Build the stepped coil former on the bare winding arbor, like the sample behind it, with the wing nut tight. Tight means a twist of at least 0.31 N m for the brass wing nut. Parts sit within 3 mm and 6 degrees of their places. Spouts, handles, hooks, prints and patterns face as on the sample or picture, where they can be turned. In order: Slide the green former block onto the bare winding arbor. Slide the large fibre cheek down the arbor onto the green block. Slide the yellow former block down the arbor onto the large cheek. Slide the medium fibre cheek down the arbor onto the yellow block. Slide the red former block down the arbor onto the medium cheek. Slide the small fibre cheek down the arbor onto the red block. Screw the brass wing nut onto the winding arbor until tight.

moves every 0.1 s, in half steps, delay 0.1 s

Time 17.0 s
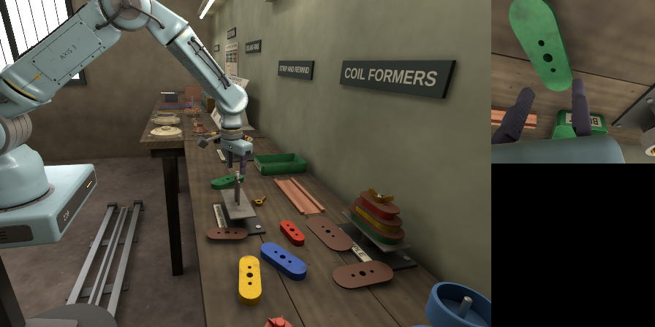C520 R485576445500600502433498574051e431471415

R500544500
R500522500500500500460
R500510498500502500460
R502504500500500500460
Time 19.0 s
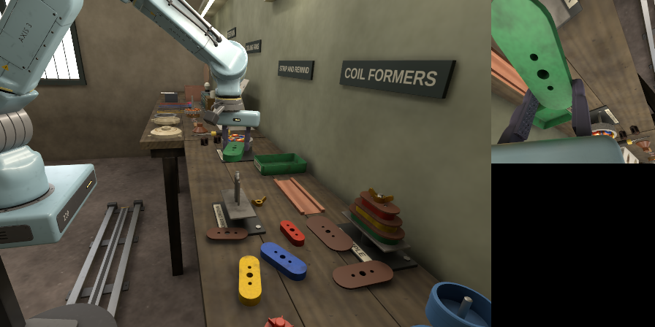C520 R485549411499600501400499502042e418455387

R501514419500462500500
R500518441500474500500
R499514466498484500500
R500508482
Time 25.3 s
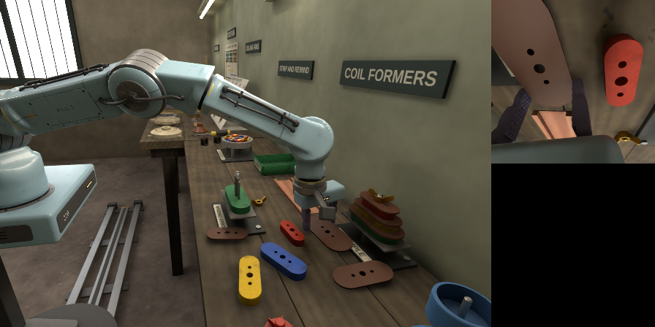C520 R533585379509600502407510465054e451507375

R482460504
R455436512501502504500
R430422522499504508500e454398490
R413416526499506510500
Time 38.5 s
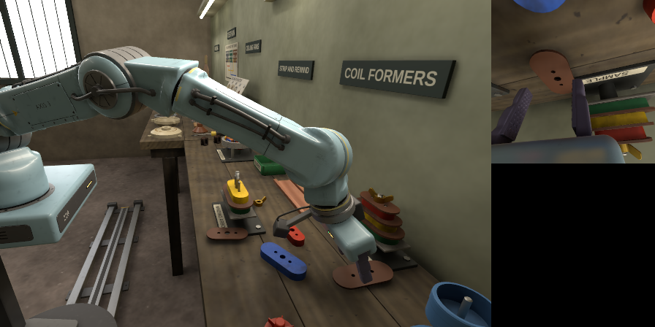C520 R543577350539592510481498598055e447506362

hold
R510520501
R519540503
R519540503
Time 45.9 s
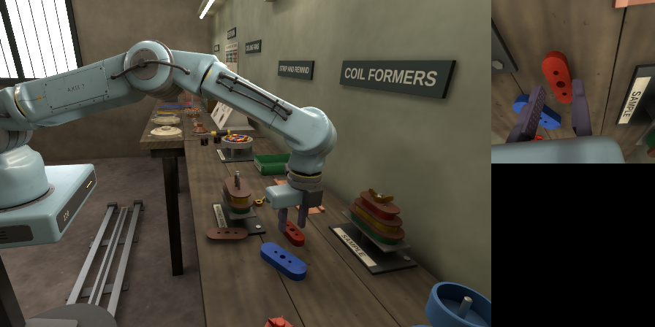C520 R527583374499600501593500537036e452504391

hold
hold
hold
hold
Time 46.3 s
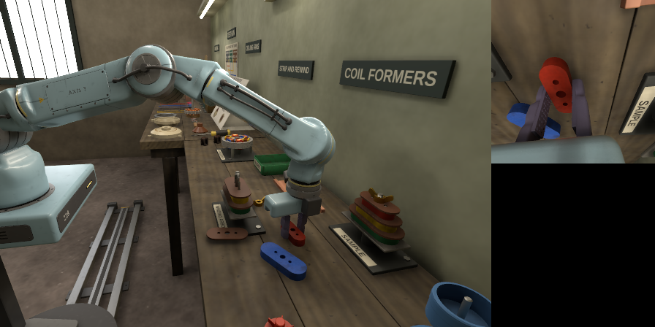C520 R526584374499600501593500537027e452505391

hold
R500498500
R496480503
R489458506500502500500
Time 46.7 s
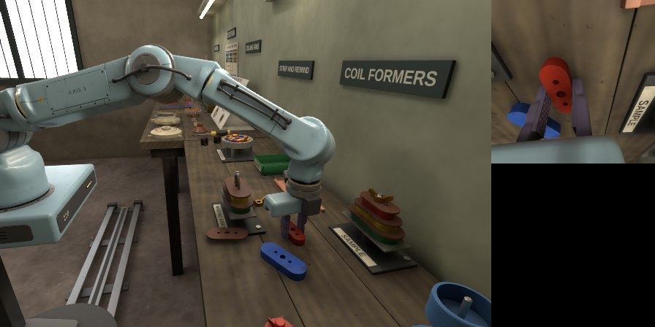C520 R526584374499600501593501537027e452504391

R470428516500504500500
R451406525500506500500
R438394531500508500500
R432398532500510500500
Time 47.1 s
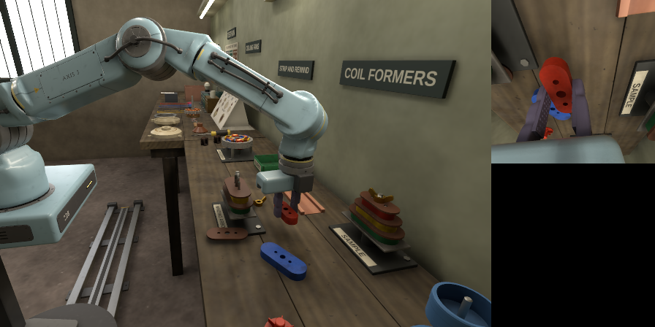C520 R519567378500600501594500534027e443484397

R426410534500510502500
R421428539500510502500
R428466534500508502500
R443500528
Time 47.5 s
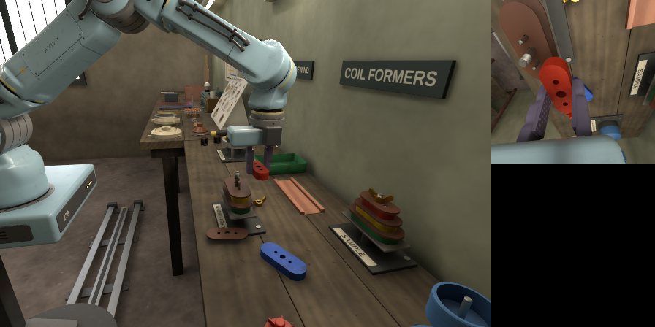C520 R505551384500600501596500528027e431468403

R466516517500502502500
R483512508
hold
hold
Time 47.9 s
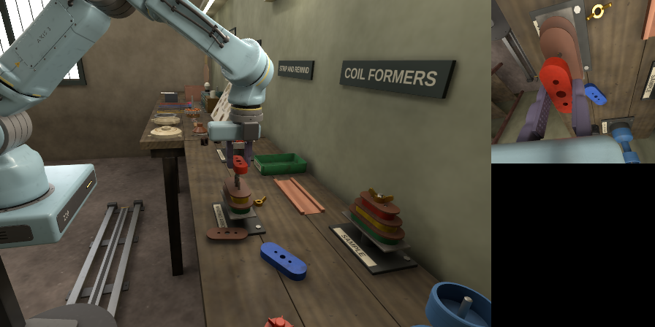C520 R496552388499600501597501526027e426463406

R500500500
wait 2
R500504500
R500510500
R500514500
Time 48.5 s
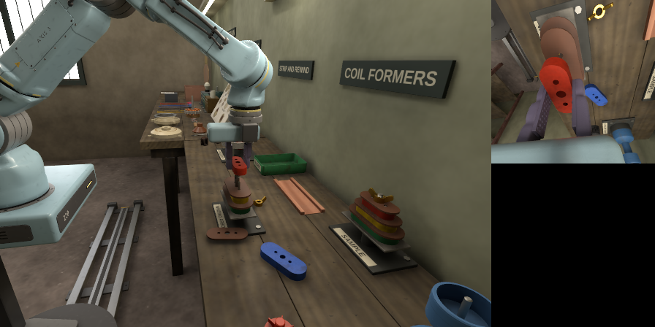C520 R496553388499600501597501526027e426463406

R500514500
hold
hold
hold
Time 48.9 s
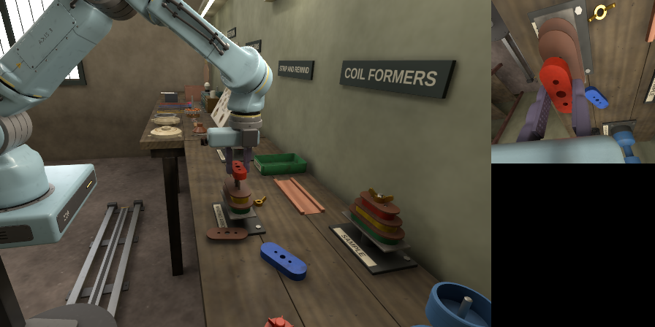C520 R496555388499600501597501526027e427464406

R500514500
R500530500
R500532500
R500524500
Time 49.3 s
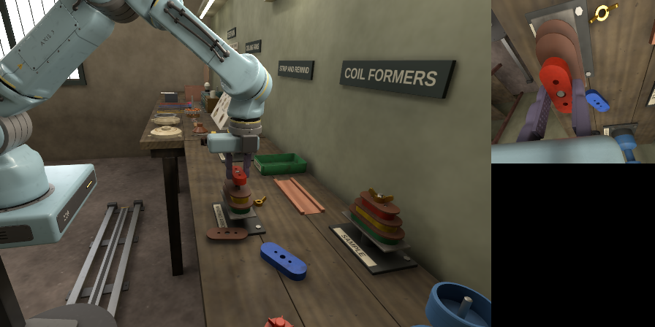C520 R496560388499600501597501526027e429466406

R500520500
R500516500
R500508500
hold
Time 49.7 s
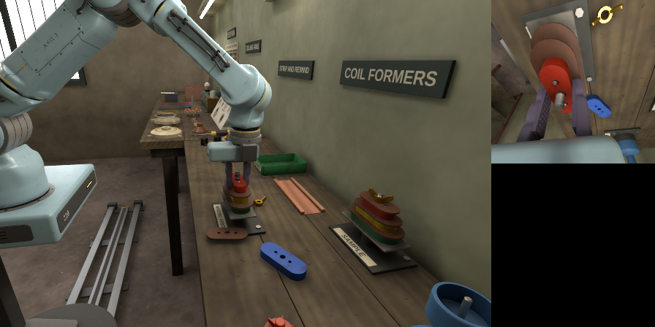C520 R496563388499600501597501526027e430467406

R500500500
hold
R500500500500500500510
R500500500500500500509
hold
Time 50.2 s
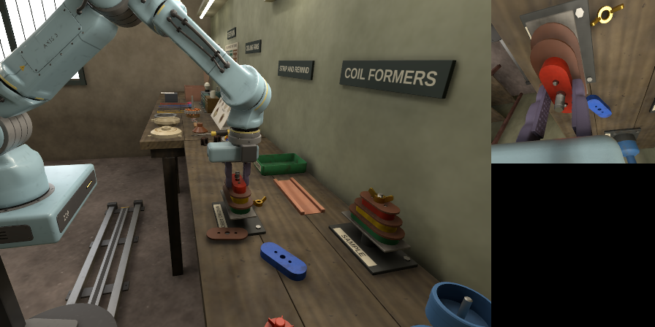C520 R496563388499600501597501526035e430467406

hold
hold
R502494502
R504484501500498500500
R504458501500492498500
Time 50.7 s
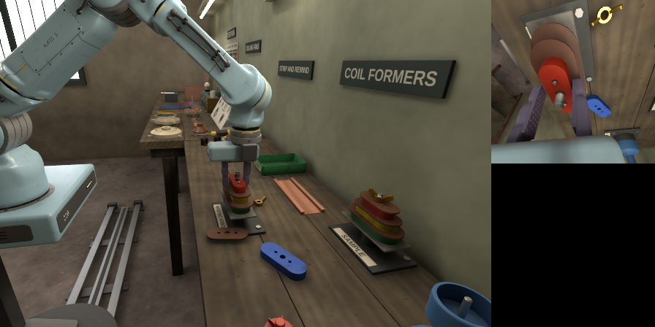C520 R496562389499600501596501526036e430467406

R500434498499482494512
R495422495498466488500
R488428489498450484500
R477470479495442480500
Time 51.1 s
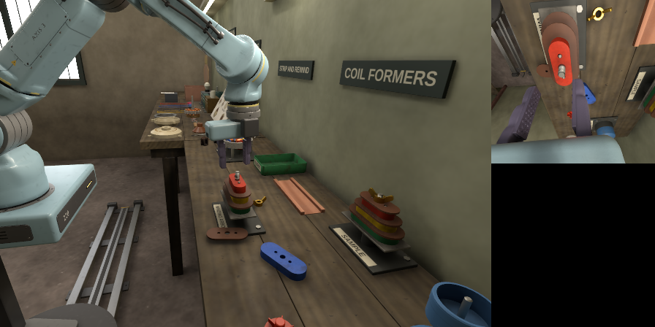C520 R496547388507600501587494549048e421458403

R465518468493438479500
R463548467491438479500
R466556470489438479500
R466558472485440480500
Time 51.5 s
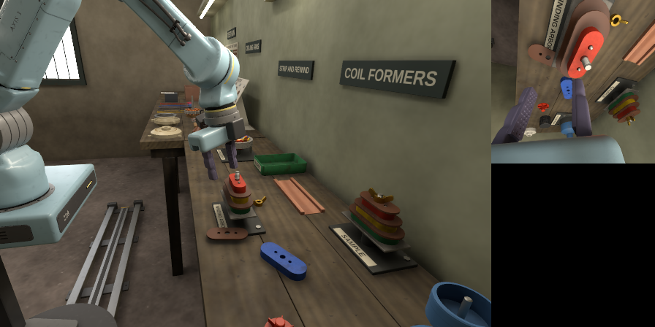C520 R489552382521598502559486580048e415453396

R468562472483440478500
R470566472481442478500
R472570474481444480500
R482560484484458484500
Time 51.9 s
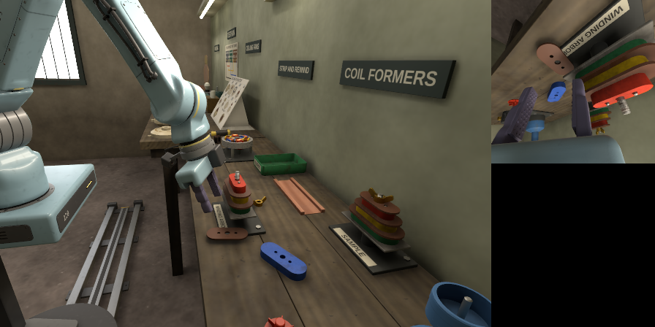C520 R482566376535594502517492598048e414453383

R489548491488470489500
R496530499493482493500
R500518498495492497500
hold
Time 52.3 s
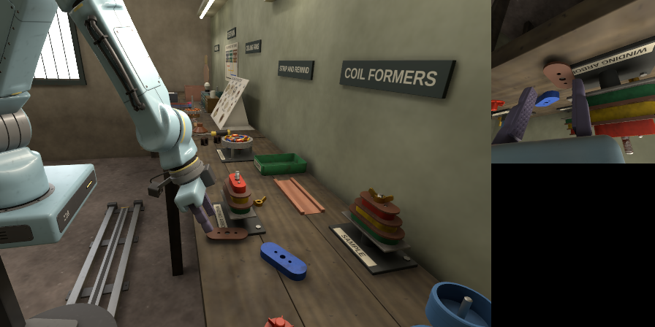C520 R480576374542591503495499600048e417458372

R500502500
hold
hold
R510520501
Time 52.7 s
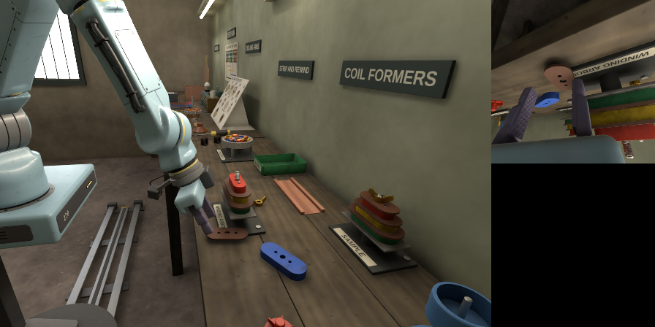C520 R480576374542591502495499600048e417458372

R518536500
R516534500
R508518499500500500460
R504508499500500500460
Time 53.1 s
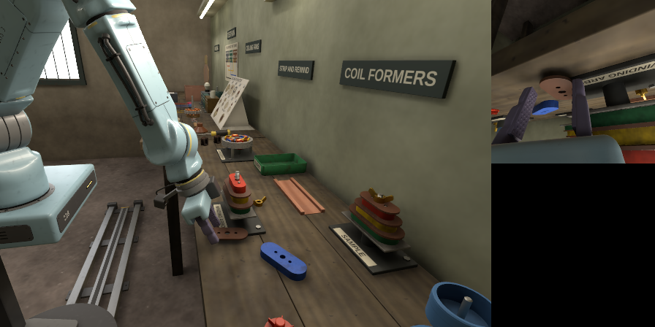C520 R483582374541591503496499600044e423463371

R502504500500500500460
R500502500500500500490
R500502500502500500490
R500502500502500500490
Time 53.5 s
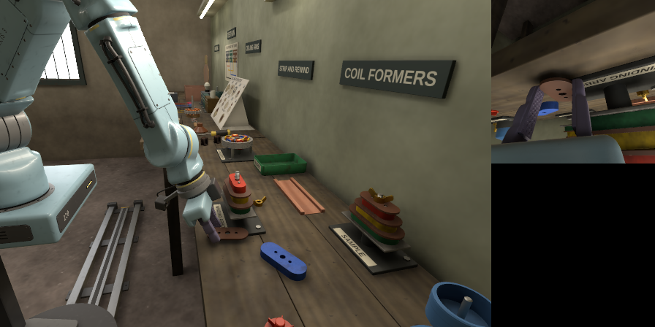C520 R483582374542591503495499600039e423463371

R500500498
R500492484500502502500
R501478464500508502500
R503452447501526506500
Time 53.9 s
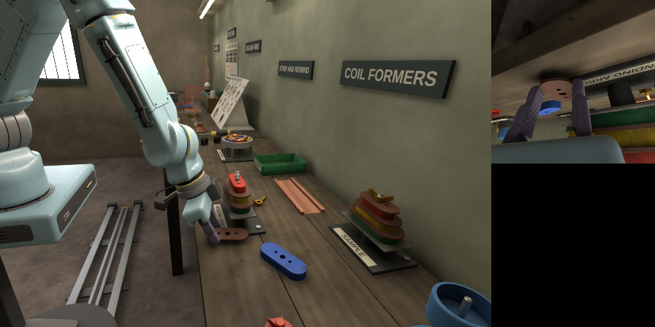C520 R483580370541591502498499600039e421462369

R503432449503546510500
R505428479503552510500e481464583
R508434511501552508500e487472597
R513440533501552508500e492480602
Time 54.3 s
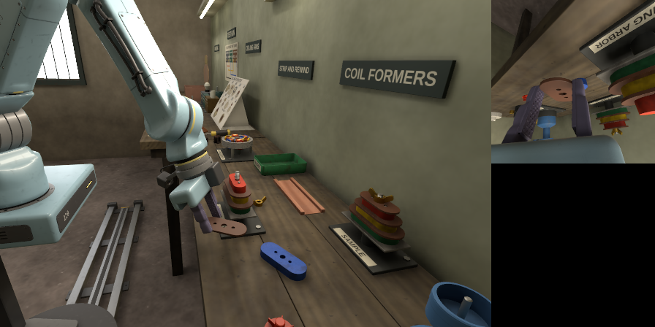C520 R484566365534594490533498594039e417455384

R514448542499554506500e495490596
R517454548499556504500e496496589
R518454554496558501500e496502585
R520454560494562499500e498510587
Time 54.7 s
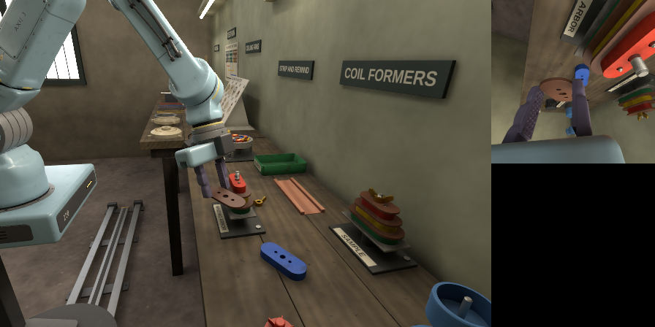C520 R488555375524594477569500573039e415453404

R525462567492564497500e507524596
R531474577491564495500e516538601
R530494569493552495500
R527512551493536495500
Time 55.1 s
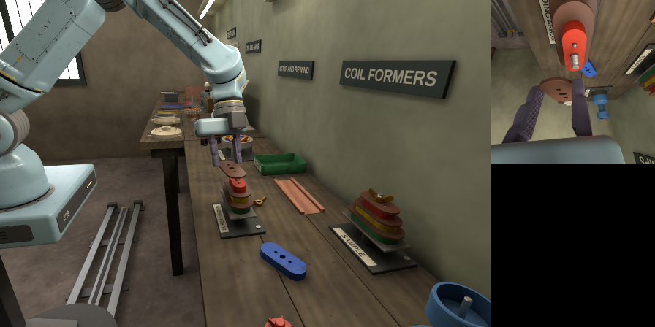C520 R493550390513592463593501536039e418460423

R518518528495522497500
R510514517498510498500
R503506506
hold
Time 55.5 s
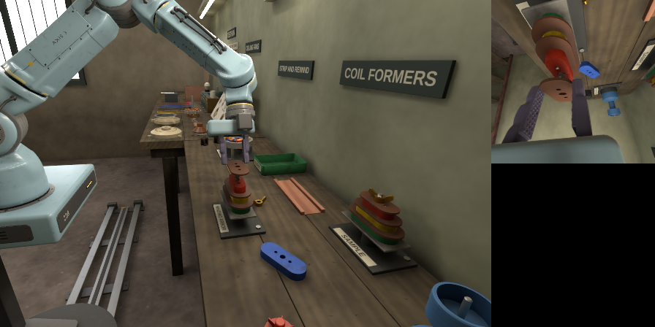C520 R496552394510591459597501526039e421465429

R500502500500500500500
hold
hold
R500504500
R500508500502500502500
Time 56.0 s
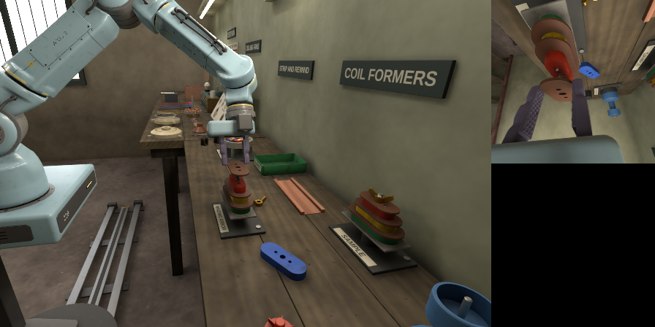C520 R496553394510591459597500526039e421465429

R500512500
R500512500
R498518500
R500522500
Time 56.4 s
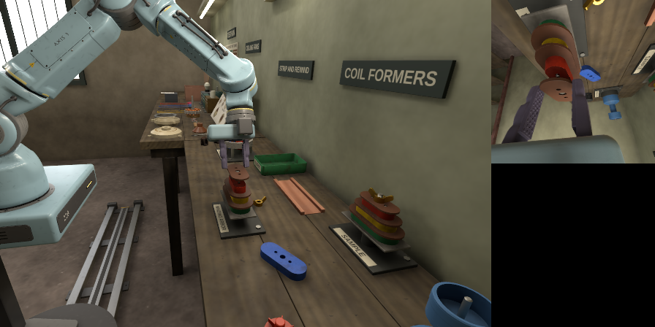C520 R496556394510591460597501526039e422467429

R500520500
R500516500
hold
R500504500
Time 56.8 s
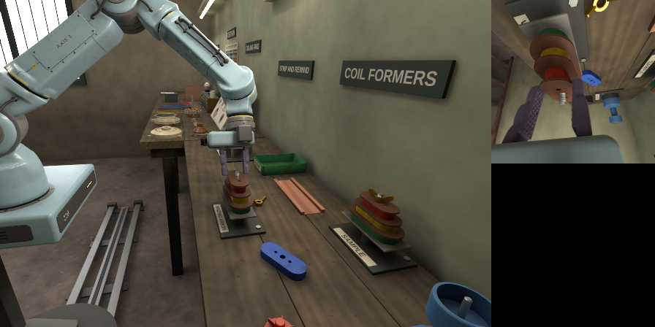C520 R496559394510591460597501526039e424468429

hold
hold
R500500500500500500510
R500500500500500500509
hold
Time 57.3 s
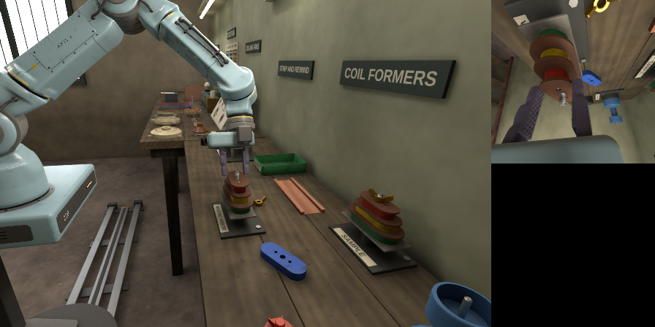C520 R496559394510591460597501526044e424468429

hold
R500498500
R502494502
R504478501500496502500
